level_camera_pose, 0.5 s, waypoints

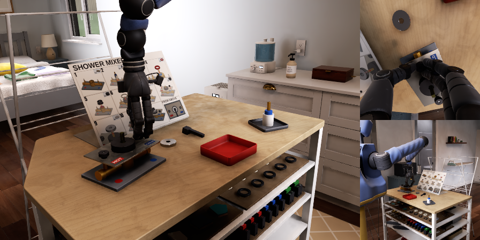R -131 327 845, 0 100 -3, 43 -3 -90, 12, tips 0 -20 176, 15 16 178, -15 15 177. Camera 420, -1 33 94, 100 4 0
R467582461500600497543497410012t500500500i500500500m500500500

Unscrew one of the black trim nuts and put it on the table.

R467582461502600500600498494000t500513495i500489496m500492497
